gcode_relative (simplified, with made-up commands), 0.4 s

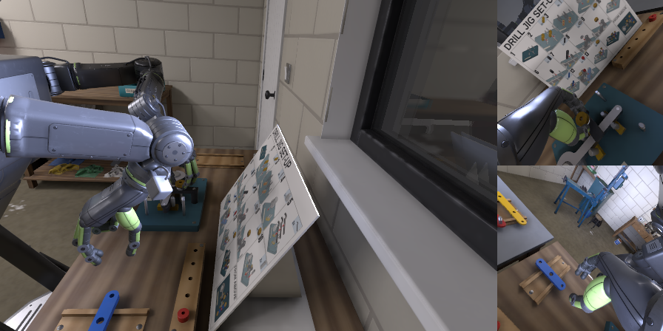R 440 -342 125, -1 0 -100, -97 -26 1, 37, tips 15 21 125, 24 73 125, 7 73 125, -10 40 66, -21 39 59. L 497 -21 88, -1 0 -100, -95 31 1, 23, tips 15 -28 124, 23 -65 125, 6 -66 125, -10 -42 56, -22 -41 51. Base. Camera 638 -717 478, 7 90 -43, 100 -5 6

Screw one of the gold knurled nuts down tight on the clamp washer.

T1 G91 G1 X-0.1 Y0.3 Z0.1 A0.0 B0.0 C0.0 S37.1
T2 G91 G1 X-0.1 Y0.1 Z-0.6 A0.2 B-0.3 C-34.4 S7.4
T2 M100 (thumb) 0.8 -5.8 -1.4
T2 M100 (index) 0.0 2.1 -0.3
T2 M100 (middle) -0.2 2.2 -1.0
